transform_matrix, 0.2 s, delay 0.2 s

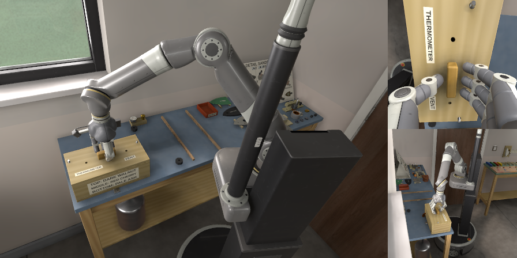R 228 596 138, 5 2 -100, 92 39 6, 36, tips 0 -31 176, 30 29 178, 0 28 178, -30 28 178. Base. Camera -500 416 866, 75 -17 -63, -13 -99 11
matrix: -0.388 0.920 0.053 0.228 0.922 0.387 0.025 0.596 0.002 0.058 -0.998 0.138; gripper: 0.036; thumb: 0.000 -0.031 0.176; index: 0.030 0.029 0.178; middle: 0.000 0.028 0.178; ring: -0.030 0.028 0.178
base: 0.000 0.000 0.000

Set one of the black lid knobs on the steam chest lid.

matrix: -0.396 0.917 0.053 0.229 0.918 0.396 0.025 0.593 0.002 0.058 -0.998 0.167; thumb: 0.000 -0.030 0.175; middle: 0.000 0.029 0.178
